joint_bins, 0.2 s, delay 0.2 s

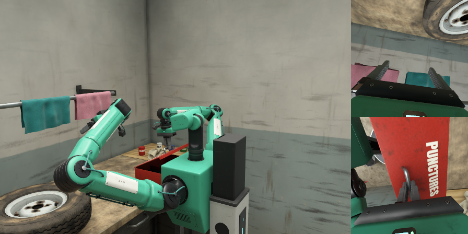R joints 150 51 -114 122 -42 96 -25, 363 -226 182, -11 0 -99, 99 0 -11, 10. L joints 151 58 -91 121 -90 90 -117, 455 259 385, 87 0 -50, -1 100 0, 110. Torso joints 450. Base. Camera -548 1106 656, 53 -83 -17, -84 -54 -2

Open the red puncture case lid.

124 120 128 108 131 137 118 16 128 128 128 128 128 128 128 255 127 128 128 128
